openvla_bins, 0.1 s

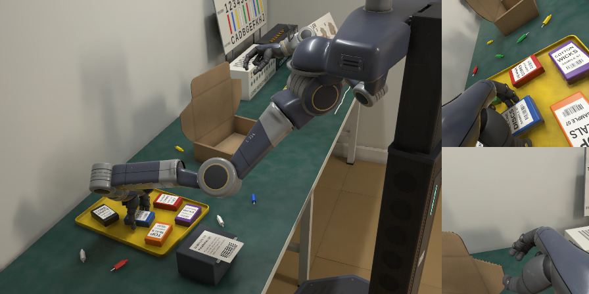R 115 -298 1756, -59 80 -2, -68 -48 56, 32, tips 15 23 125, 24 70 126, 6 70 125, -10 40 66, -22 39 59. L -239 203 1354, 6 87 50, -25 50 -83, 63, tips 15 -7 125, 23 -85 126, 6 -84 125, -10 -41 66, -21 -39 59. Base. Camera 858, -5 -87 -50

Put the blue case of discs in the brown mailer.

128 128 128 128 128 128 84 128 128 128 128 128 128 128 128 128 128 128 128 128 128 128 128 128 128 128 128 128 146 128 127 128 128 129 128 128 129 128 128 128 128 128 128 128 128 128 128
